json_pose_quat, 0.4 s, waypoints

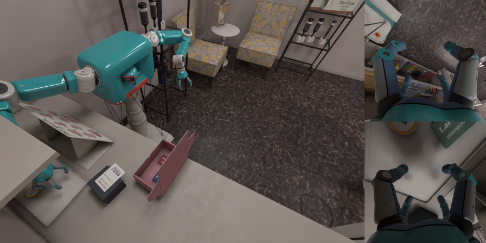R 218 -689 918, -1 1 -100, 21 98 1, 88, tips 0 -51 123, 50 0 123, 0 50 123, -50 0 123. L 319 301 824, 26 0 -97, -1 100 0, 96, tips 0 54 123, 55 0 123, 0 -55 123, -55 0 123. Base. Camera 853 -612 1696, -32 53 -79, 85 53 1
{"right": {"position": [0.218, -0.689, 0.918], "rotation": [0.004, -0.105, -0.994, -0.003], "gripper": 0.088, "thumb": [0.000, -0.051, 0.123], "index": [0.050, 0.000, 0.123], "middle": [0.000, 0.050, 0.123], "ring": [-0.050, 0.000, 0.123]}, "left": {"position": [0.319, 0.301, 0.824], "rotation": [0.130, -0.006, 0.991, 0.000], "gripper": 0.096, "thumb": [0.000, 0.054, 0.123], "index": [0.055, 0.000, 0.123], "middle": [0.000, -0.055, 0.123], "ring": [-0.055, 0.000, 0.123]}, "base": [0.000, 0.000, 0.000]}

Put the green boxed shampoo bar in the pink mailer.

{"right": {"position": [0.101, -0.701, 0.904], "rotation": [0.003, -0.128, -0.992, -0.002], "gripper": 0.087, "index": [0.051, 0.000, 0.123], "middle": [0.000, 0.051, 0.123]}, "left": {"index": [0.056, 0.000, 0.123]}}
